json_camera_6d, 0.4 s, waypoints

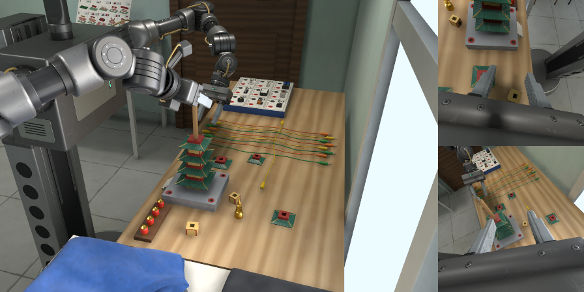R -56 -110 921, 43 15 89, 85 28 -45, 57. L -43 -95 1358, -33 93 -16, -88 -24 40, 52. Base. Camera 762, 1 -86 -51
{"right": {"position": [-0.056, -0.110, 0.921], "rotation": [0.312, -0.950, 0.006, 0.848, 0.275, -0.453], "gripper": 0.057}, "left": {"position": [-0.043, -0.095, 1.358], "rotation": [-0.335, -0.273, -0.902, -0.883, -0.244, 0.402], "gripper": 0.052}, "base": [0.000, 0.000, 0.000]}

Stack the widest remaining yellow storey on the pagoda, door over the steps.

{"right": {"position": [-0.055, -0.110, 0.921], "rotation": [0.312, -0.950, 0.005, 0.848, 0.276, -0.452], "gripper": 0.057}, "left": {"position": [-0.066, -0.038, 1.438], "rotation": [-0.465, -0.229, -0.855, -0.797, -0.312, 0.517], "gripper": 0.052}, "base": [0.000, 0.000, 0.001]}
